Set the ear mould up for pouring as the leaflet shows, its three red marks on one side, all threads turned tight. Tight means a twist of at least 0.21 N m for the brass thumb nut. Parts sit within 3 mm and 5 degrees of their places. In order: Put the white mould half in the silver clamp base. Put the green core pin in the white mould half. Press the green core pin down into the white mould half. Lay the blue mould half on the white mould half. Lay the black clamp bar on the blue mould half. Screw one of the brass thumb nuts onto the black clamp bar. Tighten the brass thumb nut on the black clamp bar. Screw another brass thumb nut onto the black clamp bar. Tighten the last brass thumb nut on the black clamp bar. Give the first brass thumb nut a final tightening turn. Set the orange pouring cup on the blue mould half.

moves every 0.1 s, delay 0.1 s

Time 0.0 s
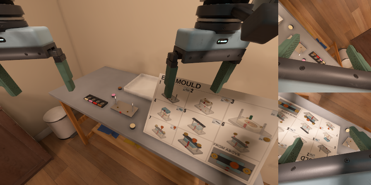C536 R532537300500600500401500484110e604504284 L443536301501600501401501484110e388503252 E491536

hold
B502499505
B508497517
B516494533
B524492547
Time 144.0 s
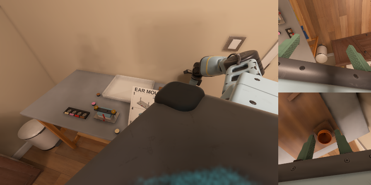C544 R602645404499600500559500581046e597551338 L392539267500600501433501426110e384520199 E453544

hold
R500500500500500500497
hold
R500500500500500500497
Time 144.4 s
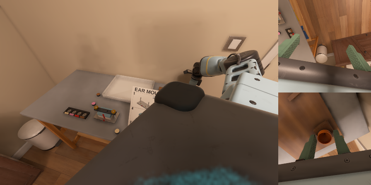C544 R602645404500600500559500581040e597551338 L392539267500600501433501426110e384520199 E453544

hold
R500500500500500500497
hold
R500500500500500500497
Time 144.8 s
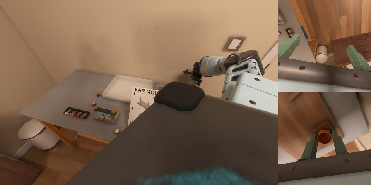C544 R602645404500600500559500581034e597551338 L392539267500600501433501426110e384520199 E453544

hold
R500500500500500500497
hold
hold
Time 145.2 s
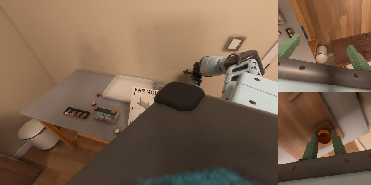C544 R602645404500600500559500581030e597551338 L392539267500600501433501426110e384520199 E453544

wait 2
R500488499
R499474499
R493460498
R484452497e519495482 Le500500500
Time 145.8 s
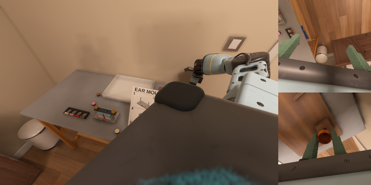C544 R601638403499600500559500581030e601551334 L392539267500600501433501426110e384520199 E453544

R468458493
R452472489500499499500
R441486487
R438495486499499500500
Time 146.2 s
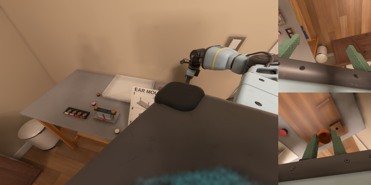C544 R585622400500600501559499581030e607549328 L392539267500600501433501426110e384520199 E453544

R438499486499499501500
R438501486500499501500
R438501486500499501500
R438500486
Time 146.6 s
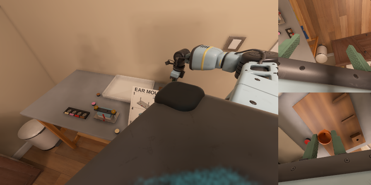C544 R558621394500600501557499582030e603548333 L392539267500600501433501426110e384520199 E453544

R439500486499499500500
R439500487500498500500
R438500486
R438500486500499501500e464496521
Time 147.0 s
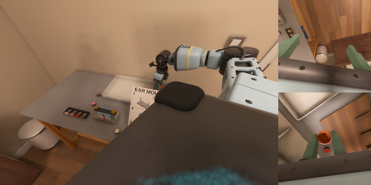C544 R535621389500600500556499583030e592548341 L392539267500600501433501426110e384520199 E453544

R438500486
R439499487500499500500
R440501485
R439500485500498501500
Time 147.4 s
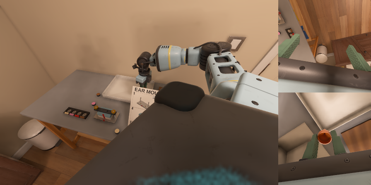C544 R504621382500600500555499584030e575547350 L392539267500600501433501426110e384520199 E453544

R440500482e451498511
R441500478500499500500e451497507
R443499474500499500500e451499504
R446499469e454500501
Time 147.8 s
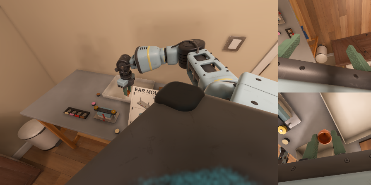C544 R478621374500600500553500585030e553547355 L392539267500600501433501426110e384520199 E453544

R451502463500499500500e457502498
R455503461e459502496
R462506464500499501500
R471512471
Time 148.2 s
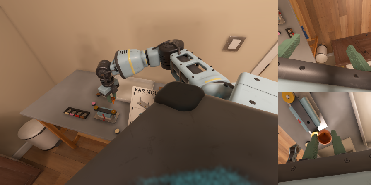C544 R457622358500600501552499585030e533547354 L392539267500600501433501426110e384519199 E453544

R482517483
R491520492500499500500
R498514498
hold
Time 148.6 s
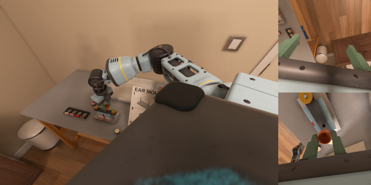C544 R451629351500600500552499586030e524551352 L392539267500600501433501426110e384520199 E453544

R500500500
hold
hold
R499501502
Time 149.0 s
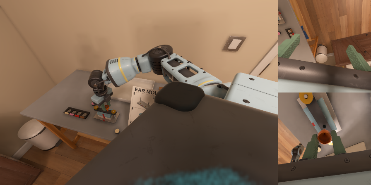C544 R450630351500600501551499586030e523551352 L392539267500600501433501426110e384520199 E453544

R497502503
R496503502
R497504501499500500500
R498505501
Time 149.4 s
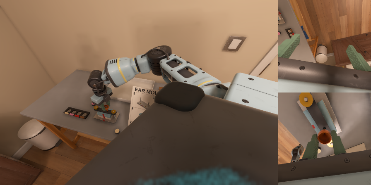C544 R449631352500600500551500586030e522552352 L392539267500600501433501426110e384520199 E453544

R499505501
R500505500
R501506500
R500506500
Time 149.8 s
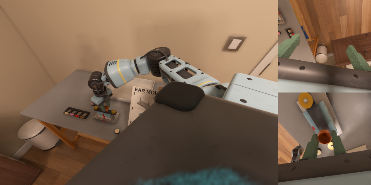C544 R449633352500600500551500586030e522553352 L392539267500600501433501426110e384520199 E453544

R500506500
R500505500
R500505500
R500505500
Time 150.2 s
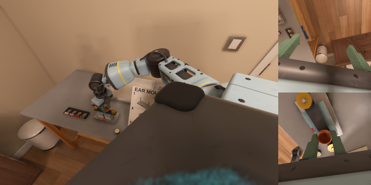C544 R449635352500600500551500586030e521555351 L392539267500600501433501426110e384520199 E453544

R500506500
hold
R500500500
hold
hold
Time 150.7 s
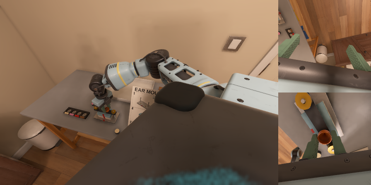C544 R449637352500600500551500586030e521556351 L392539267500600501433501426110e384520199 E453544

hold
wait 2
R500499500500500501516
hold
R500498500500500500500
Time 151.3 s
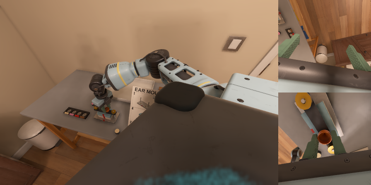C544 R449637352500600500551500586036e521555351 L392539267500600501433501426110e384520199 E453544

R500496500
R500487500
R500475500
R500462500
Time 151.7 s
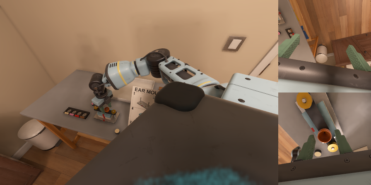C544 R449634352500600500551500586046e522554351 L392539267500600501433501426110e384520199 E453544

R500456500
R500460500
R500470500
R501484500
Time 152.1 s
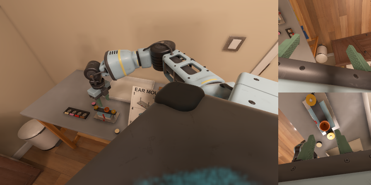C544 R449617352499600500551501586046e524546353 L392539267500600501433501426110e384520199 E453544

R500494500
hold
hold
hold
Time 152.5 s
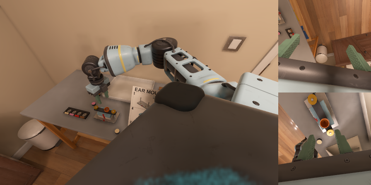C544 R449613352500600500551501586046e525544353 L392539267500600501433501426110e384520199 E453544

hold
hold
hold
hold
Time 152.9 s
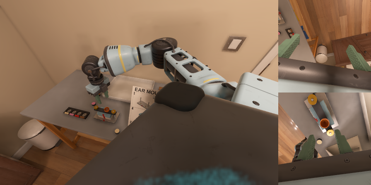C544 R449613352500600500551501586046e525544353 L392539267500600501433501426110e384520199 E453544

hold
hold
hold
hold
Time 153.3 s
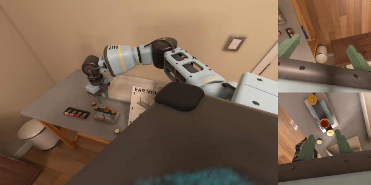C544 R449613352500600500551501586046e525544353 L392539267500600501433501426110e384520199 E453544

done
